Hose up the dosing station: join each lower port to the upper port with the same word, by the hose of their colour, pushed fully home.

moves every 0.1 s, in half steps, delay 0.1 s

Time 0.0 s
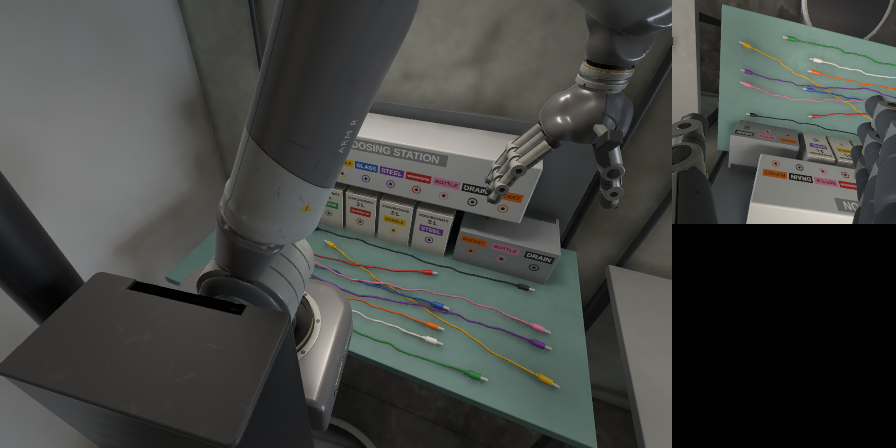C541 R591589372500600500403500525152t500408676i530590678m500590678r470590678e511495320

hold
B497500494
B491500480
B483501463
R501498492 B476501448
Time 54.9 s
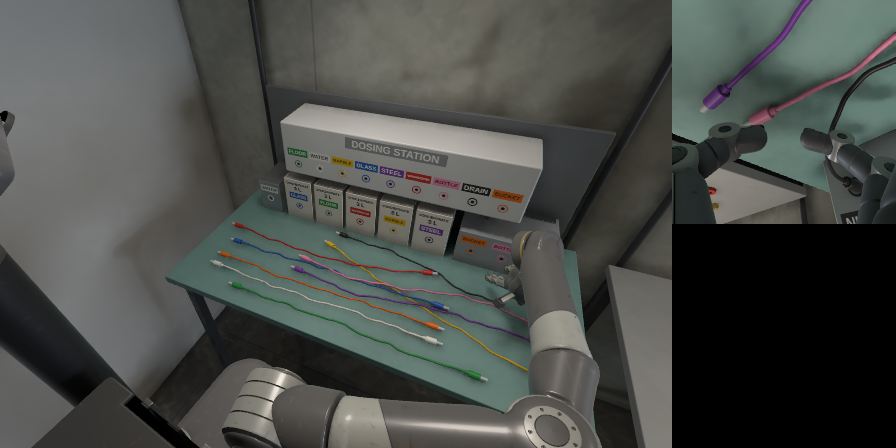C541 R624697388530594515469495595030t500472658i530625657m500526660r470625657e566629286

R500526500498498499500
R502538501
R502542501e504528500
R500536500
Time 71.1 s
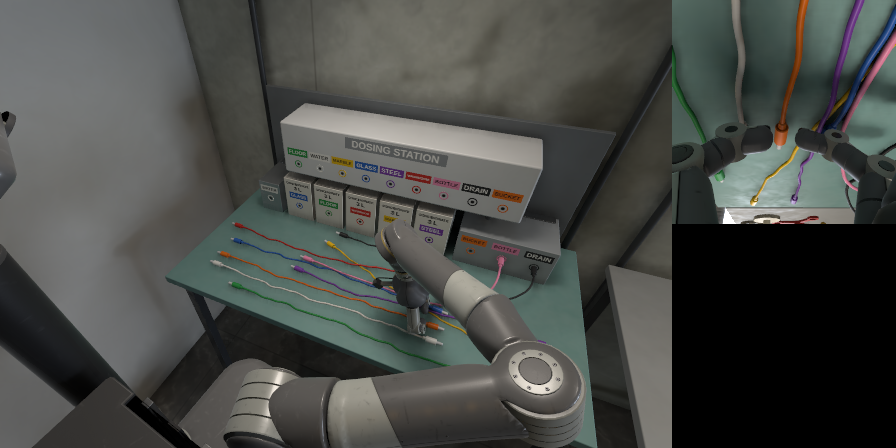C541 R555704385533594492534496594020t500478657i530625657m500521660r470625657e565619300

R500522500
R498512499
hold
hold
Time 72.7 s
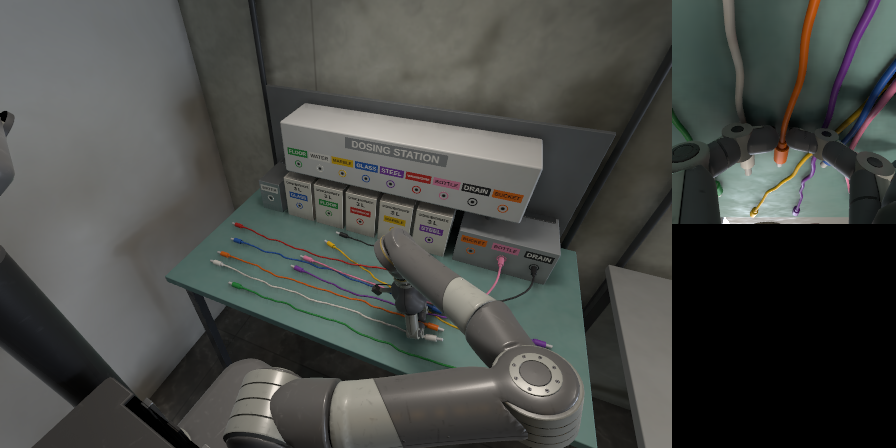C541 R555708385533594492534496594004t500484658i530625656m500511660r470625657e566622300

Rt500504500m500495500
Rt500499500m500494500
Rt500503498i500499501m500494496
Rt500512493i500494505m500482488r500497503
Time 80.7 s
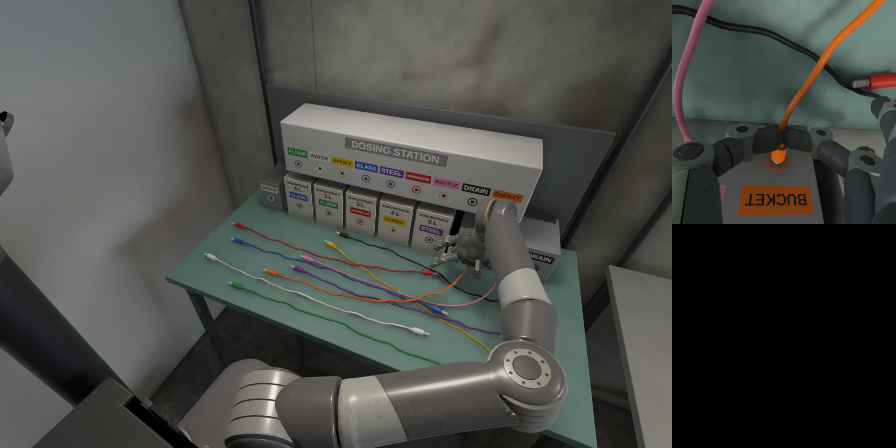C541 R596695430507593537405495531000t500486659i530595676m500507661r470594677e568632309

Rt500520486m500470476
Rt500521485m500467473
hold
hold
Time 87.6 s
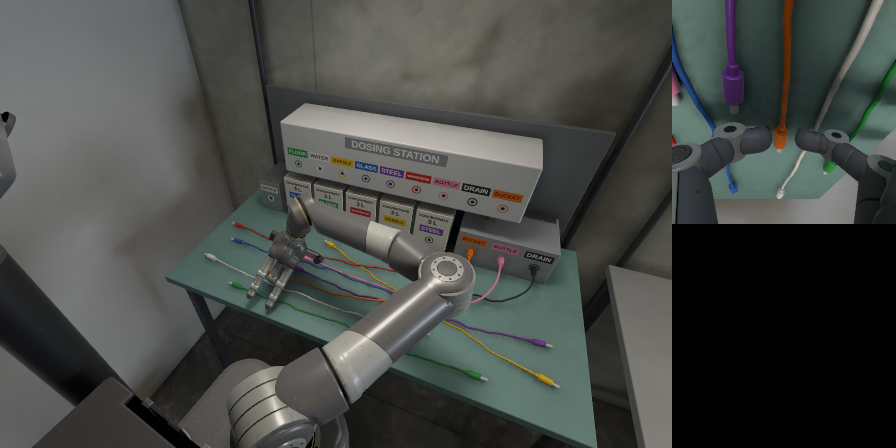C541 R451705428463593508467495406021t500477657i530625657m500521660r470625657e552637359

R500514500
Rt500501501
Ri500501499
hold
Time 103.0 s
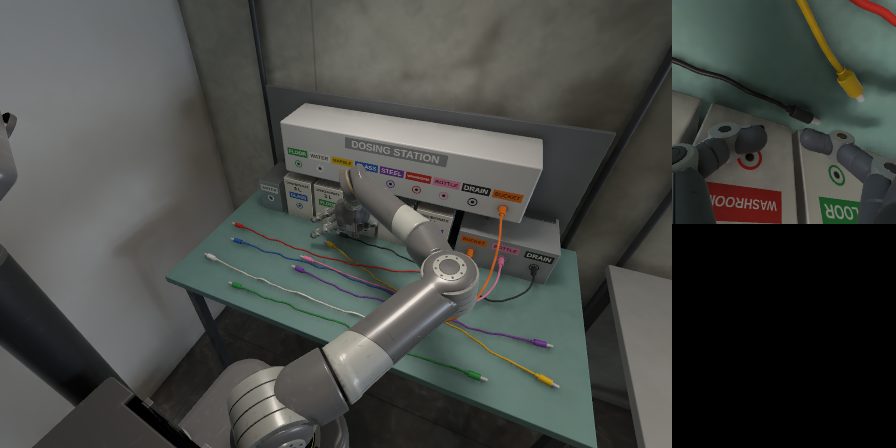C541 R507697472495593537400496497030t500472658i530624657m500526660r470625657e552631356

hold
R503516499499496502500e504518500
R504532500499494502500e507528499
R504542500500494500500e504524500
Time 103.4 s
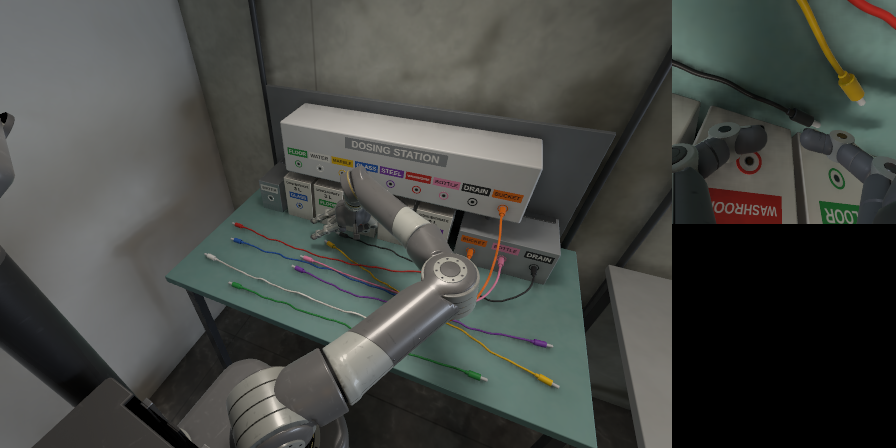C541 R508700471493593537400495495030t500472658i530624657m500526660r470625657e553635356

R503540499e505526498
R501532498500498500500e505524498
R502522501e503514497
R500512500e500504500
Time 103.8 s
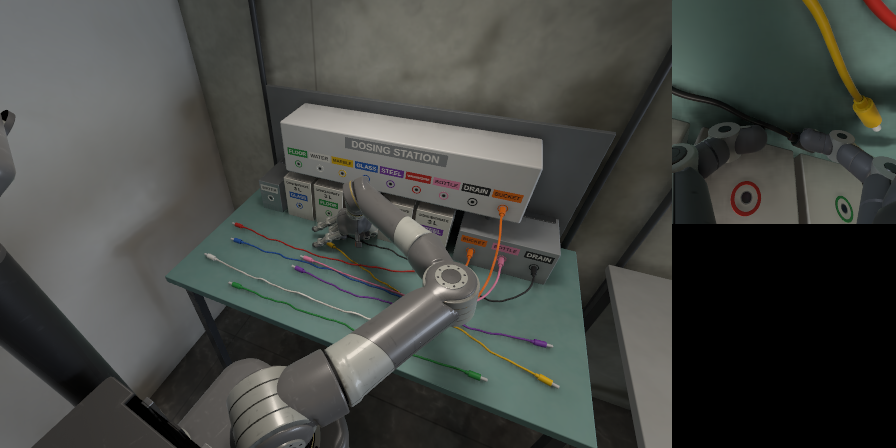C541 R508707471493593537400495493030t500472657i530624657m500526660r470625657e554639356

hold
Rt500500501
Ri500498502
Rt500505501i500500501m500496500
R496502494m500495500
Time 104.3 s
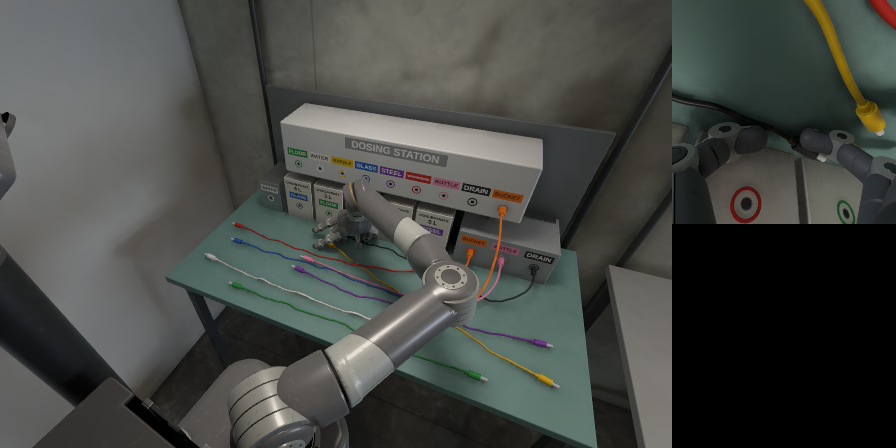C541 R508707471493593537400495493030t500472657i530624657m500526660r470625657e554639356

R494502489m500495500
R495504487t500503501m500495500
R494504489m500495500
R492502488t500502501m500495500
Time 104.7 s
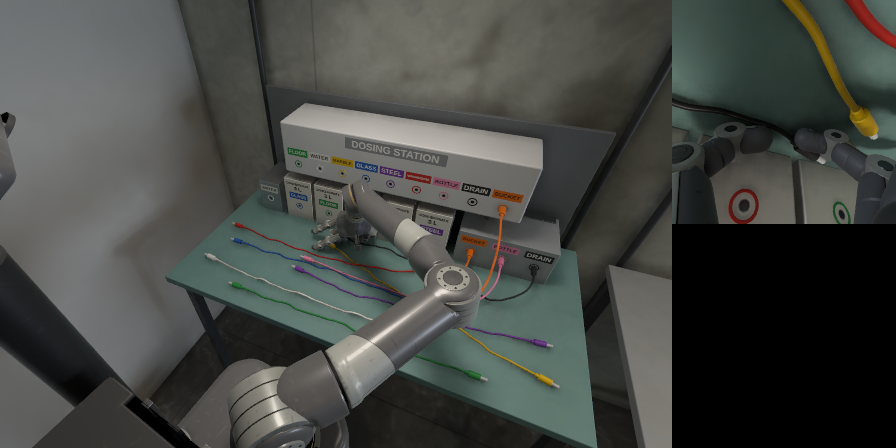C541 R508707469493593537400495493018t500478658i530625657m500519660r470625657e554638355

R493504486t500503500m500495500
R493504486t500504500m500495500
R495504487t500504500m500495500
R495502491t500504500m500494499
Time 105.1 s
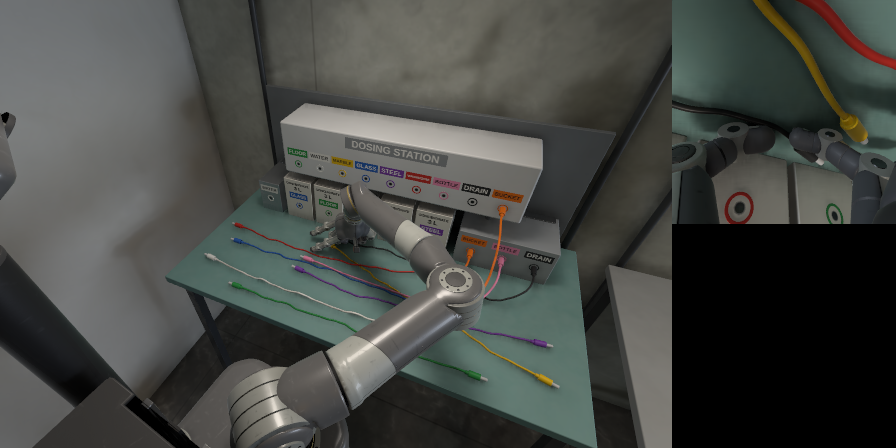C541 R506707467493593537400495493011t500480658i530625657m500514661r470625657e555638353

R497500497t500504500m500494499
R498482499t500504500m500494499
R498462499t500504500m500494499e499482497
R498454499t500505500m500494500e499482497
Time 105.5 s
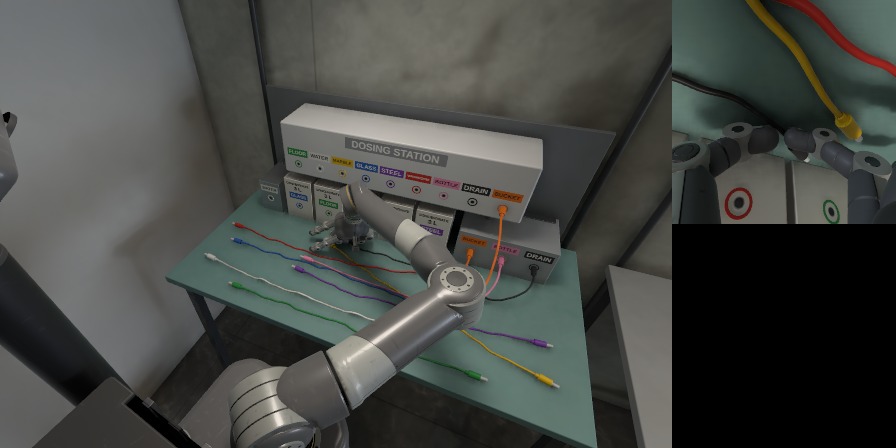C541 R506703466493593537400495493001t500484658i530625657m500508660r470625657e555635353

R500460500t500505500m500495500e500484496
R502476501t500505500m500496500e498488499
Rt500505499
Rt500504497m500495496r500499501
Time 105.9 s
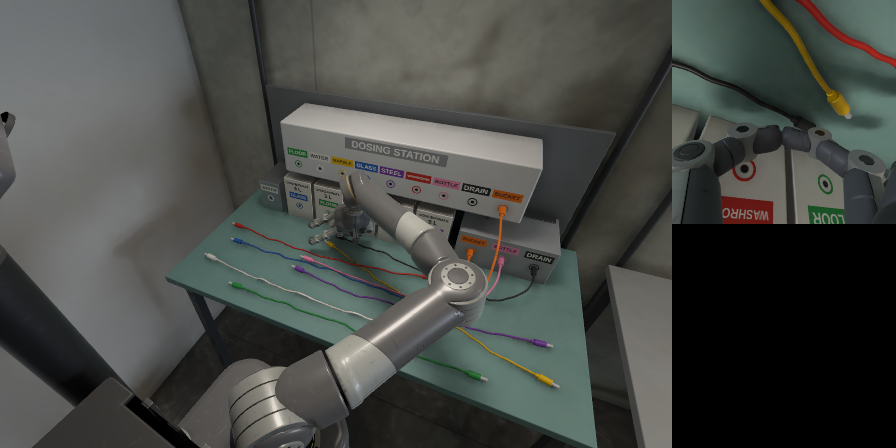C541 R506698466493593537400495493000t500487659i530625657m500507662r470625657e555633352

Rt500508494i500497503m500489491r500497503
Rt500512492i500495505m500481486r500494505
Rt500514490i500493506m500478483r500491508
R500498500t500510493i500491507m500484488
R502482496t500505496i500489508m500490493r500492506
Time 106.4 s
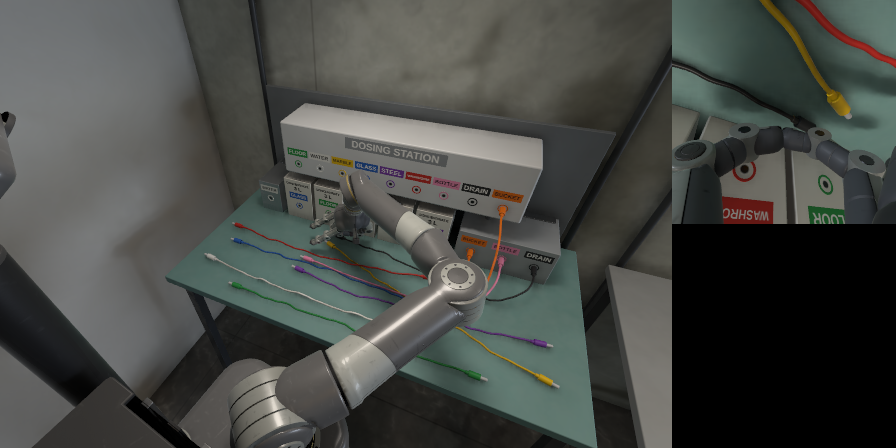C541 R506698466493593537400495493000t500489657i530618663m500506660r470618663e555633352

R503462493502500501500t500501498i500488508m500496496r500492506
R511438483506502500500t500498499i500492505m500501499r500492505
R520420472511504500500t500498500i500503498r500493504e521472450
R525410465513504501500i500511493r500499500e522472442
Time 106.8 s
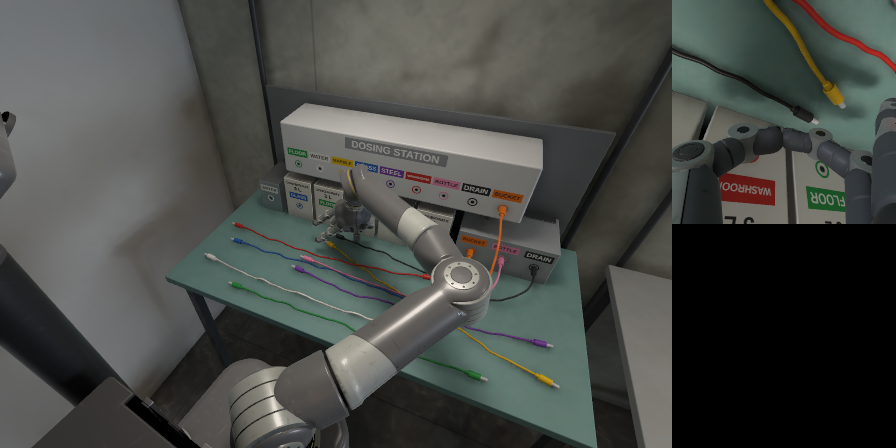C541 R508688464493591540400496494000t500487657i530600675m500507659r470608670e557627346

R531406467513504501500i500513491r500500499e519468439
R533406468514506502500t500505497i500511492m500491495r500502498e517472438
R535406469514506502500t500513492m500480486r500500499e515474437
R536406470514506502500t500517488i500503498m500475479r500494503e514480441
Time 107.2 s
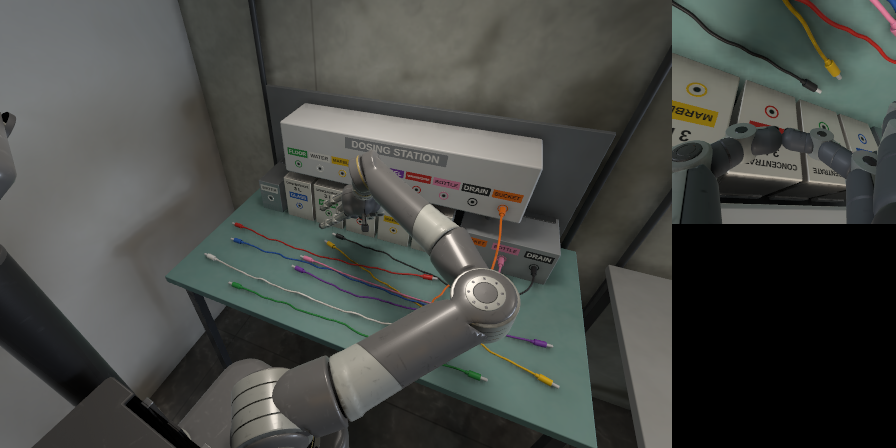C541 R514667456495586550400495497000t500487656i530609669m500506658r470607669e561621332

R538408472514506502500t500512492i500496502m500481485r500492505e511482442
R540408471515506500500t500507495i500492505m500487491r500492504e509482443
R543408470515506500500t500503498i500491505m500492495r500491504e506484444
R546412467515506500500t500500499i500495503m500498498r500491504e504484443
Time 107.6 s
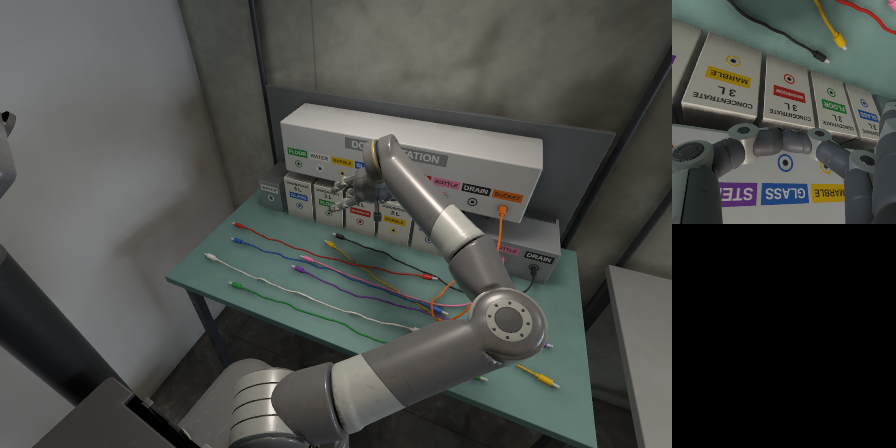C541 R522648450496581559400495501000t500488655i530603673m500505657r470601673e563618322

R551418467515506500500t500496501i500499500m500504501r500491504e504490443
R559426462513508499500t500496501i500510494m500505502r500496502e504494443
R570436458511510500500i500514491r500507498e502496442
R579454455506510500500t500504498i500518489m500493496r500514494e502502442
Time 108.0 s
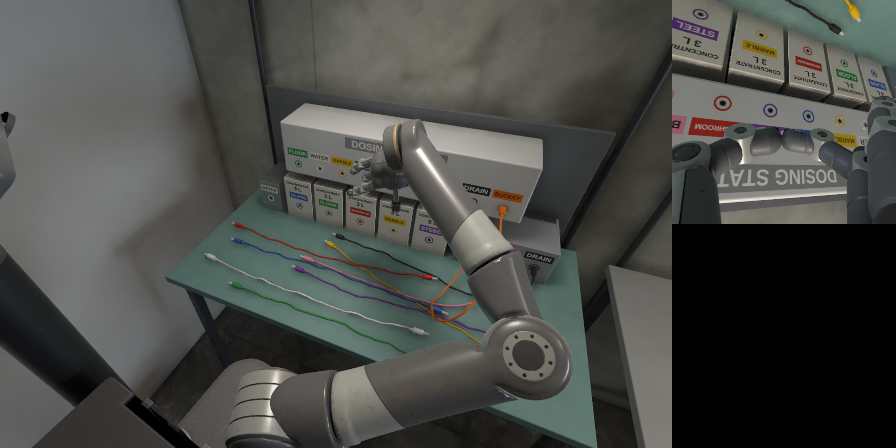C541 R535628441501573569400495506001t500485656i530598676m500509658r470591677e564615306

R586476454502512501500t500497502i500522484m500504502r500527484e502506444
R589498453497512501500t500500502i500521484m500501502r500526482e501508446
R589514453494512500500t500500502e500508452
R588530456489510500500t500502501m500499501e498504462
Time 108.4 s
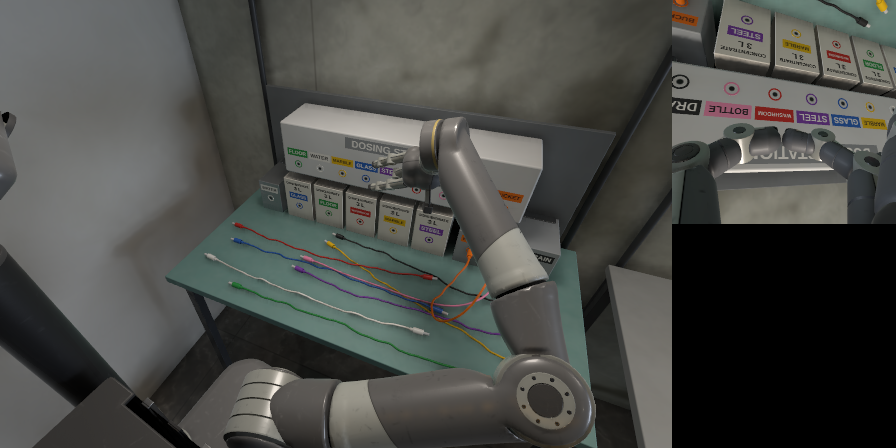C541 R555624430506572569401494515003t500484657i530619662m500510660r470619661e564617294

R583546461486510503500t500503500e499506471
R581554467483510504500t500503500m500498500e499504482
R578558474481510503500t500501499m500497498e498498495
R568558494479508504500t500508495i500497503m500485490r500495504e499490519
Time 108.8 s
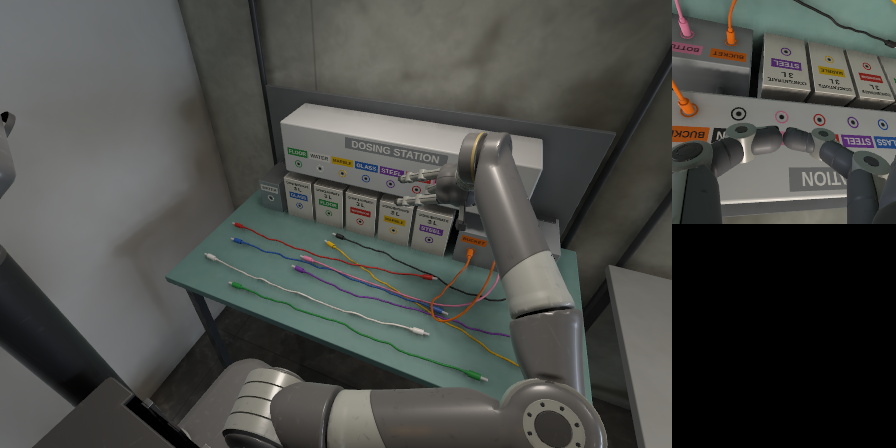C541 R573634422509579560403494522000t500487657i530625657m500509660r470624657e564618290

R553556518479504504500t500515490i500493506m500475481r500493506e502486548
R534546532480502502500t500517488i500491508m500474479r500493506e499484560
R520534530484502502500t500512492i500492506m500480485r500492506
R508516518491500501500t500508495i500492506m500485490r500492506
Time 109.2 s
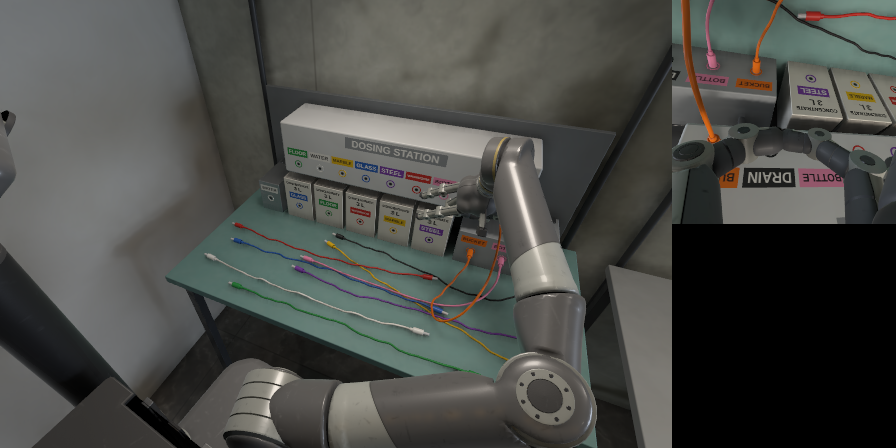C541 R583645424507587549403494525000t500489655i530619662m500505657r470619662e564616298

R501504507t500504497i500489508m500491494r500492506
Rt500500499i500487508m500497497r500492505
Rt500497501m500503501r500492505
Rt500496501i500501499m500504501r500492505
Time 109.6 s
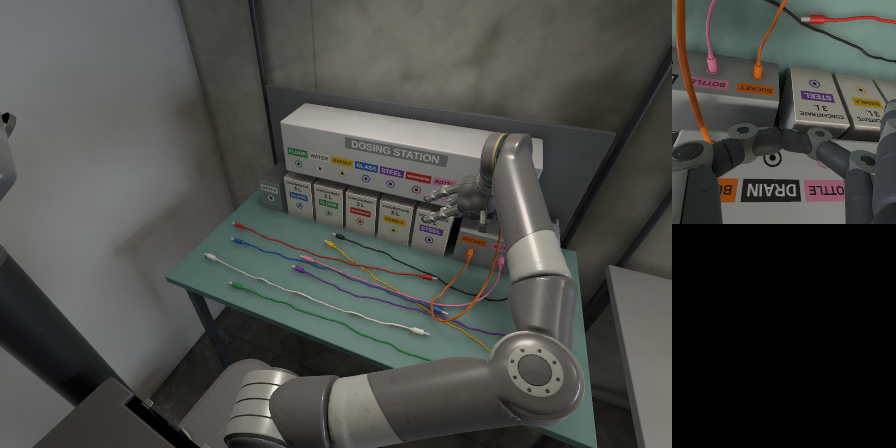C541 R584647426507589545403495525000t500487656i530601675m500506658r470608669e564615303

R500502504496498500500i500512493r500493504
R503504508490494502500t500499500i500517489m500499499r500499500
R502506512488492504500t500509495i500515490m500486491r500504497
R504506510488492502500t500517490i500509494m500475482r500503498
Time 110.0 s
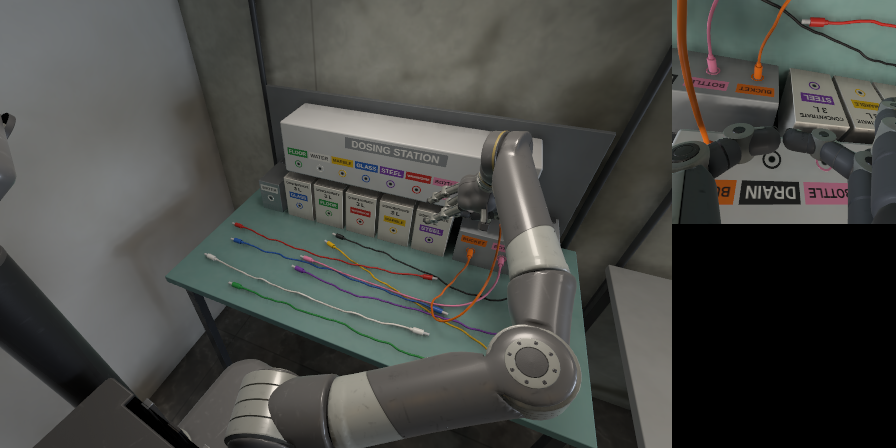C541 R585648428504591541403494523000t500485656i530606671m500508658r470602673e563613308

R504504512493496501500t500497502i500513490m500506504r500514491
R503506514t500499503i500515488m500505505r500520486
R502506516t500498502m500506504
R502506516t500501501m500502502
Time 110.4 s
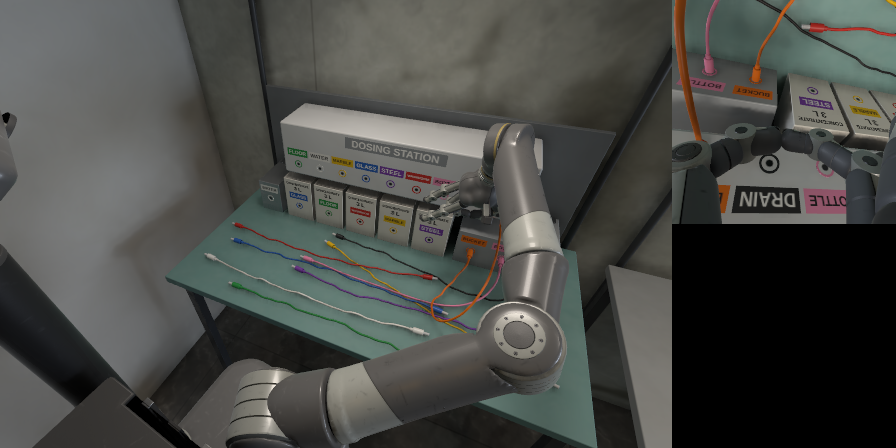C541 R586649430502593537402494520000t500486657i530619662m500509660r470619662e562612313

R504504512t500502500m500500501
R505502509t500503500m500499500
R504498506t500500499m500498498
R502498505t500507495i500498502m500486490r500498502
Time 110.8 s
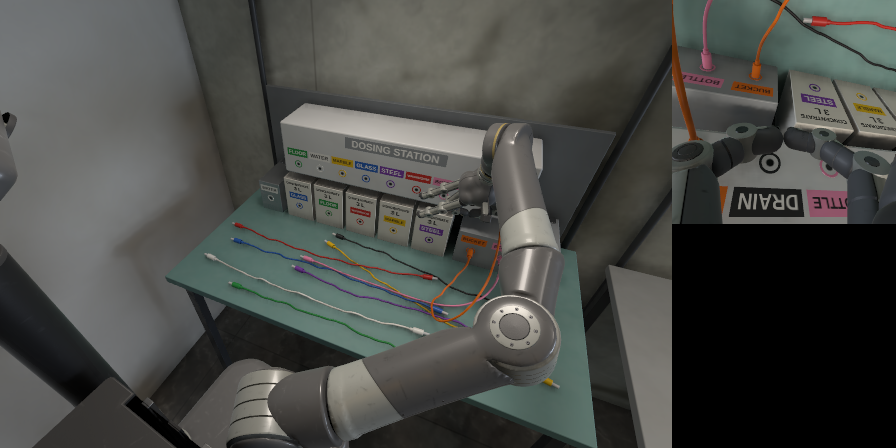C541 R586650433502593537402494521000t500487657i530624657m500510661r470624657e562612315

Rt500514490i500494505m500475481r500494505
Rt500517489i500490508m500474480r500491508
R500500500t500512493m500480486r500492507
Rt500508495i500492506m500486490r500492506
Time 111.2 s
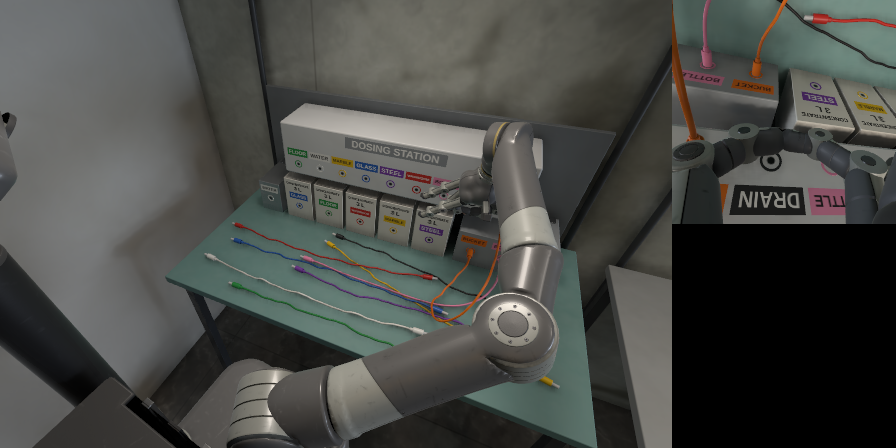C541 R587650433503593537402494520000t500489655i530619662m500506657r470619662e562612316

R499500502t500504497i500492505m500491494r500492506
R501500507t500500499i500492505m500497498r500489508
R502500512t500496501i500492505m500503501r500488507
R503502514t500495501i500492505m500505501r500498501
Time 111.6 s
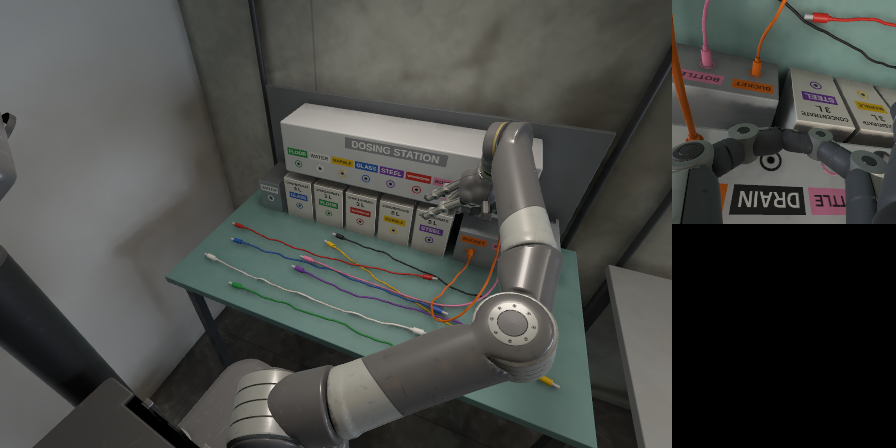C541 R587650435502593537402494520000t500488655i530608670m500507658r470606672e561612317

R503502514m500504501r500504497
R502502516t500504498i500500499m500493496r500507495e500508520
R504502517t500513493i500503498m500480487
R505502515t500519488i500500499m500473479r500499500
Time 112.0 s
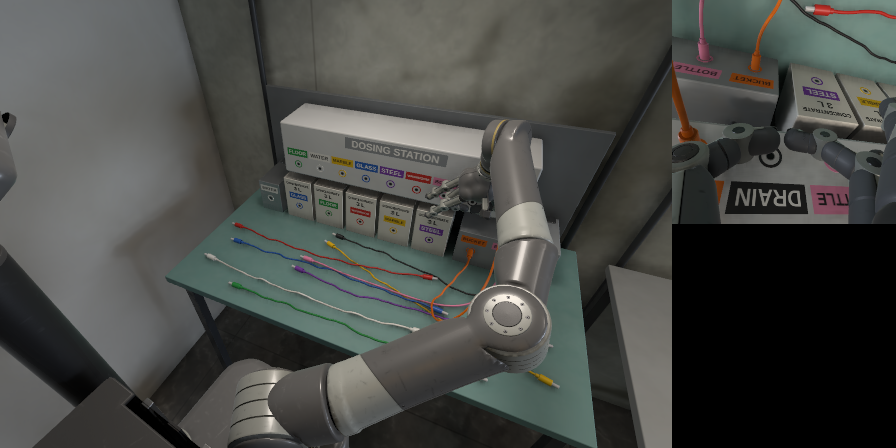C541 R588650438502593537402494520000t500486655i530602673m500507657r470607670e561613321

R503502514t500515490i500494503m500478483r500493504
R501500509t500511493i500491504m500483488r500492505
Rt500506496i500491504m500488492r500492504
R500500500t500502498i500491504m500494496r500491504
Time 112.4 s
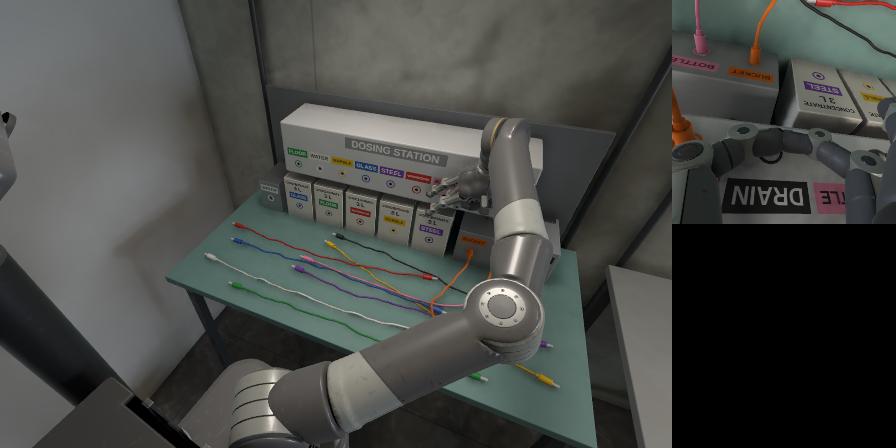C541 R588651440502593537402494520000t500488654i530597675m500505656r470601674e561613323

Rt500499500i500491504m500500499r500491504
Rt500495501i500491503m500505502r500491504
R498500495t500495502i500499500m500507503r500495502
R496500490i500510496r500506497
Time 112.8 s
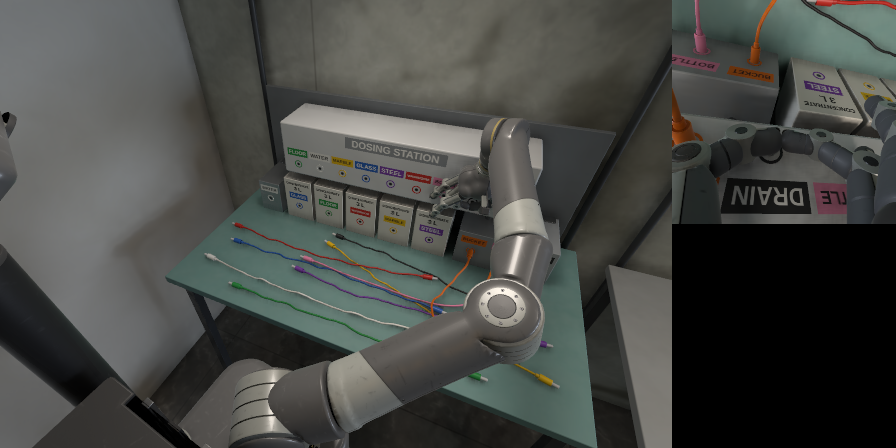C541 R588651440503593537402495520000t500485655i530587679m500508657r470591678e561613323

R494498484t500504498i500518492m500494497r500514493
R492498482t500513493i500515493m500480487r500514493
R491500479t500520488i500506497m500472479r500506497
R490500476t500515491i500496502m500479485r500496502
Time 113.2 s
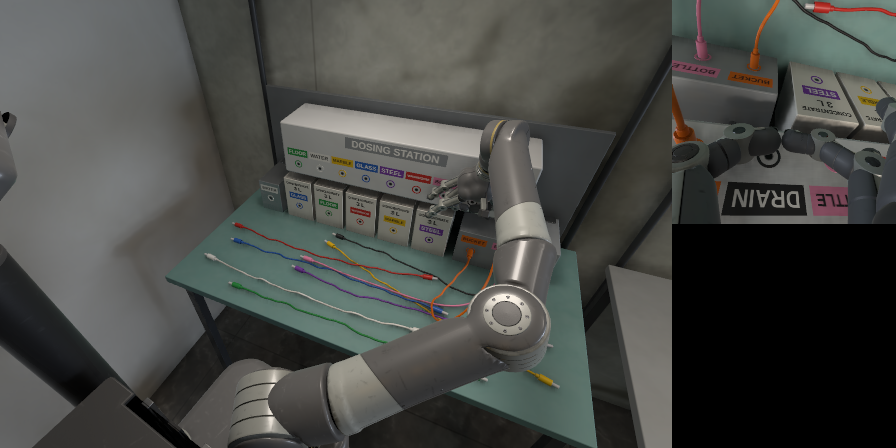C541 R587651437503593537402495520000t500487654i530603672m500505655r470603672e561613318

R494500482t500510494i500491504m500484489r500491504
Rt500506496i500491504m500489493r500491504
Rt500502499i500491504m500494497r500491504
R497500501t500498500i500491504m500500501r500491504
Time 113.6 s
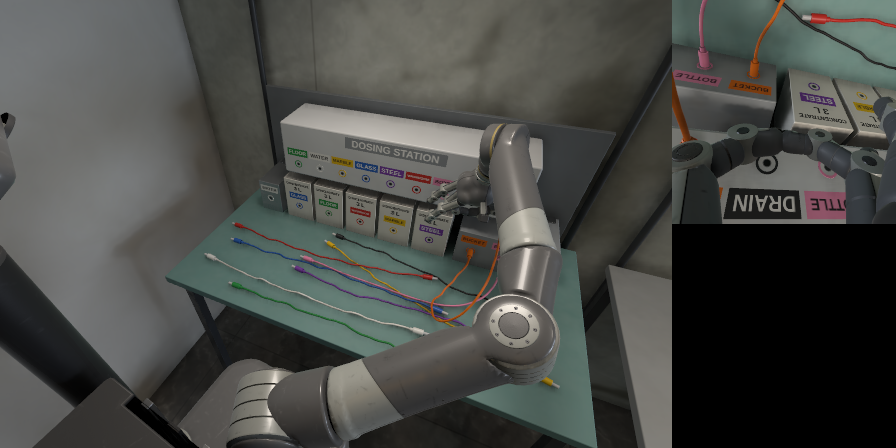C541 R586651434503593537402495521000t500488654i530595676m500505655r470595676e562612316

Rt500496501i500492503m500504502r500492503
R482504506500496500500t500494502i500502499m500507503r500502499e502506505
R462510512500494500500t500490502i500517492m500514503r500520491e504510506
R439518522499490497500t500489502i500526487m500516503r500528486e502510510
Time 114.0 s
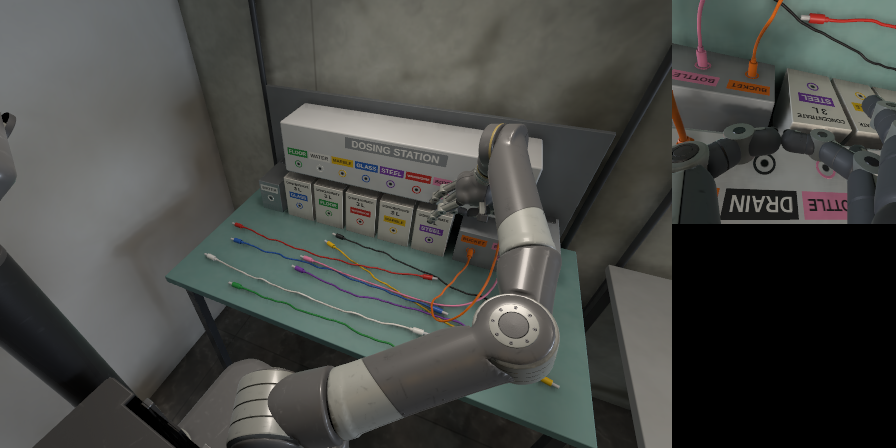C541 R583651435502593537402494519003t500483655i530589678m500510658r470590678e562613316

R419526527499488497500t500491502i500530482m500513502r500522487e502510516
R409532531500486500500t500496501i500520487m500506501r500515490e501512518
R406536534502486501500t500499501i500512490r500511491e502516522
R404538533502486501500i500505495m500499500r500510492e501520529
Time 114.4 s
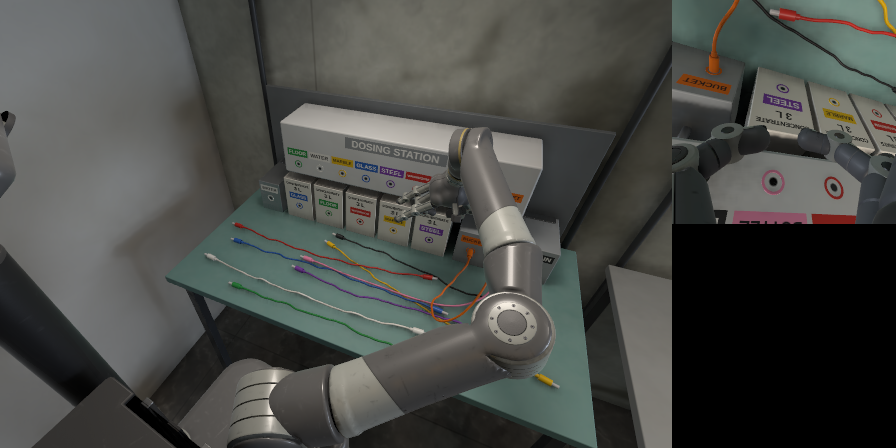C541 R565657441500593537401496509026t500474657i530621660m500524660r470617663e562616320

R404538533500484500500t500501500i500503497e501524535
R406538534500484500500t500502500m500498500e498522540
R406540534500486500500e496520542
R407542535502486501500e492520544
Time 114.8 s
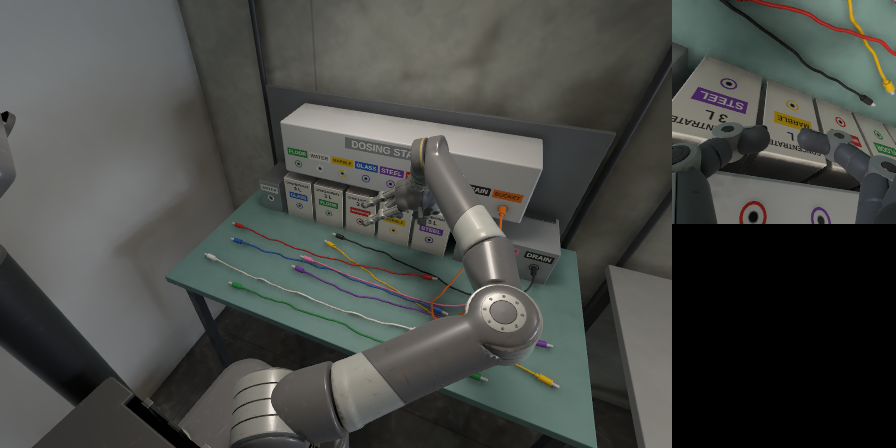C541 R544666449496593537400496498024t500475657i530625657m500523660r470625657e562621329

R409542536502486501500m500499500e490524550
R410544538500486500500e487524553
R411546541500484500500t500501500m500499500e482524558
R415546543501484503500e480526559
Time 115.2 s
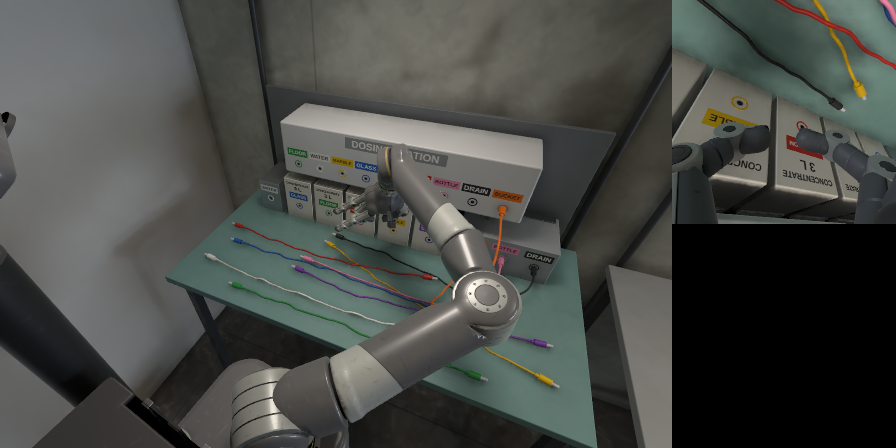C541 R523676458492593536401496487022t500476658i530625657m500521660r470625657e559625342

R417550543501486503500t500501500e477528560
R431556541502488501500e480536552
R449562535500490500500e482536544
R472558521500492500500e491538527
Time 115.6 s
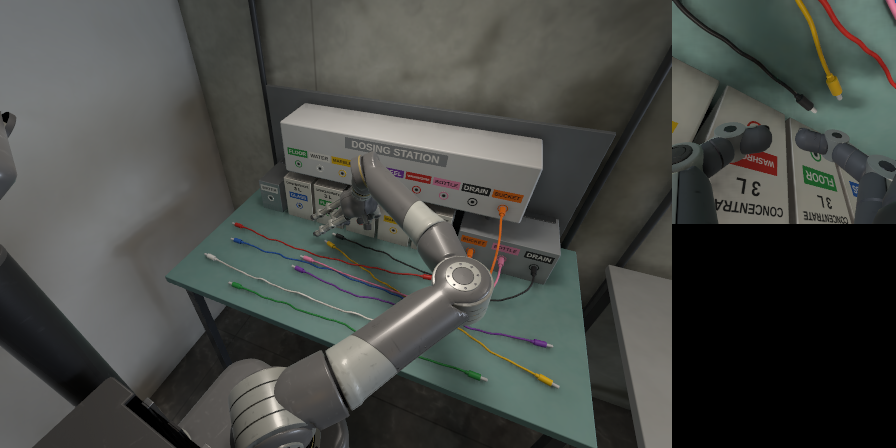C541 R506688467488593535403496477021t500477658i530625657m500521660r470625657e554632354

R488548508e501532509
R497528501e502514501
Re500504500
hold
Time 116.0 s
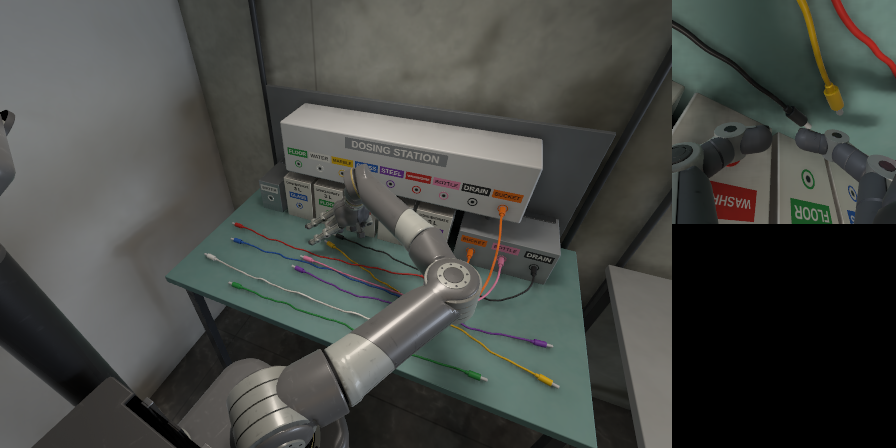C541 R504697470487593535403496475021t500477658i530625657m500521660r470625657e554636356

hold
hold
R500500500
R500506500
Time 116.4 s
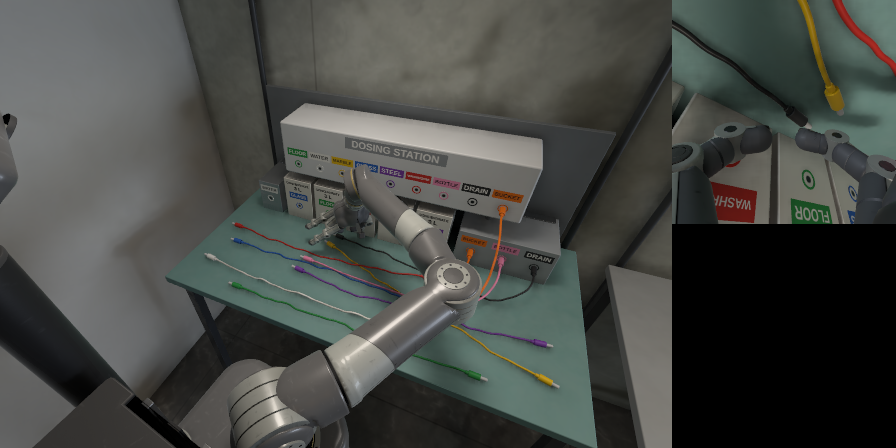C541 R504697470487593535403496475021t500477658i530625657m500521660r470625657e554636355

R502522501
R504534500500498500500
R504540500
R503538499502498501500
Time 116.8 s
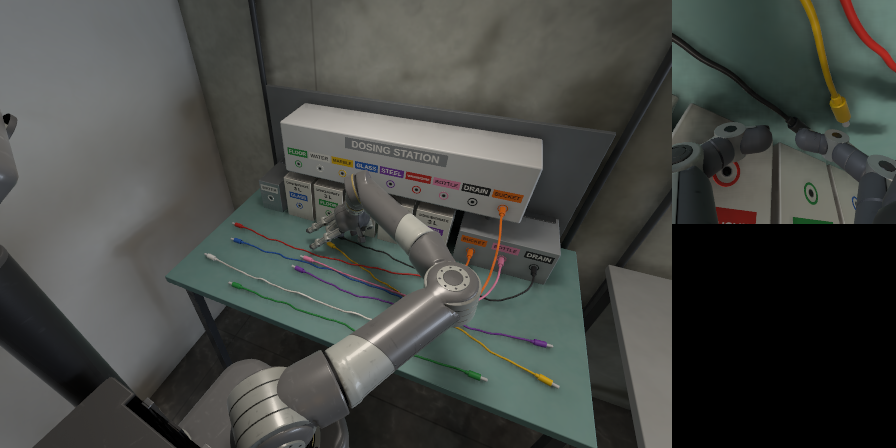C541 R505703470486593535404496474021t500477658i530625657m500521660r470625657e554639355

R500530500e505528498
R500520500e502520501
hold
hold
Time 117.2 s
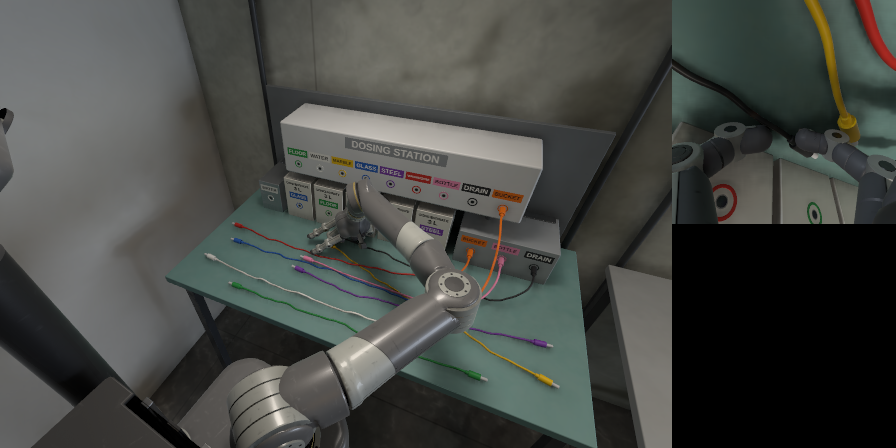C541 R505707470485592535404495473021t500477657i530627655m500521660r470625657e555643355

Ri500497503
hold
Ri500496504
R498504499t500505500i500498502m500495500
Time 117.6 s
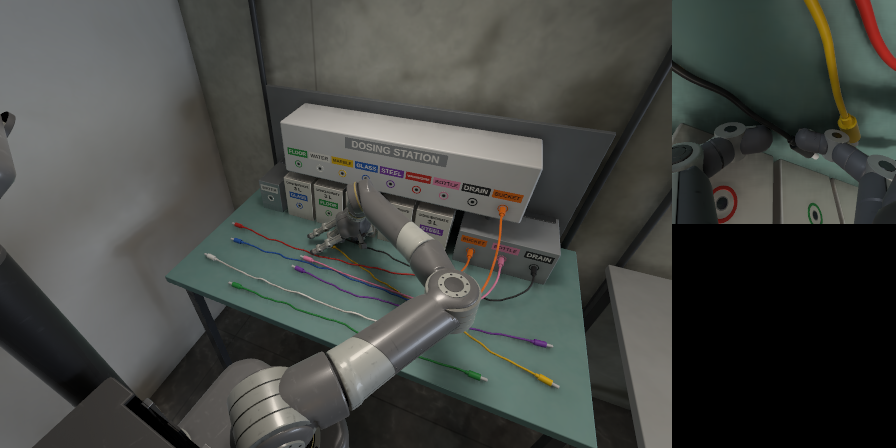C541 R505707470485592535404494473021t500477657i530626655m500521660r470625657e555643355

hold
R498504499m500495500
Rt500503500m500495500
Rt500503500m500495500
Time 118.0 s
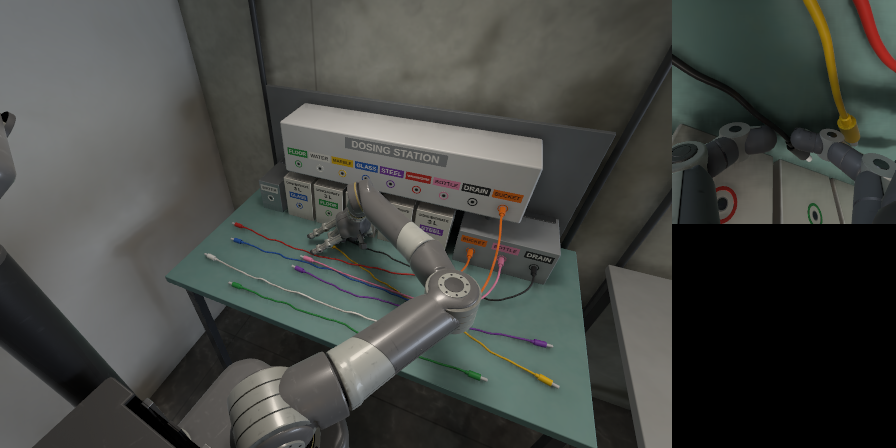C541 R505707469485592535404494473011t500481657i530626655m500516660r470625657e555643355

Rm500495500
Rt500504500m500495500
Rt500504500m500495500
Rt500504500m500495500
